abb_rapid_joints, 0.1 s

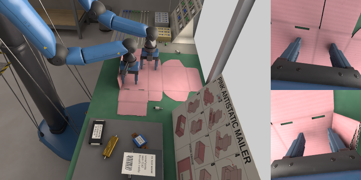R joints -19 13 83 0 -96 -71, 487 -73 26, 0 -1 -100, -100 -1 0, 60. L joints -15 31 52 0 -84 -75, 589 74 15, 0 0 -100, 100 0 0, 75. Torso joints 816. Base. Camera 569 -814 731, -5 69 -72, 100 8 1
T_ROB_R: MoveAbsJ [-19.4,12.6,82.8,-0.3,-95.8,-71.2], vmax, fine, tool0;
T_ROB_R: g_MoveTo 59.9;
T_ROB_L: MoveAbsJ [-15.4,31.2,52.3,0.2,-83.6,-74.7], vmax, fine, tool0;
T_ROB_L: g_MoveTo 74.7;
Set_torso [816.0];
Set_base [0.0,0.0,0.0];

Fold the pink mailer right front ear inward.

T_ROB_R: MoveAbsJ [-19.5,12.6,82.9,-0.1,-95.9,-71.1], vmax, fine, tool0;
T_ROB_R: g_MoveTo 60.0;
T_ROB_L: MoveAbsJ [-15.4,31.2,49.7,0.4,-81.1,-74.7], vmax, fine, tool0;
T_ROB_L: g_MoveTo 76.0;
Set_torso [815.1];
Set_base [0.1,0.1,0.0];
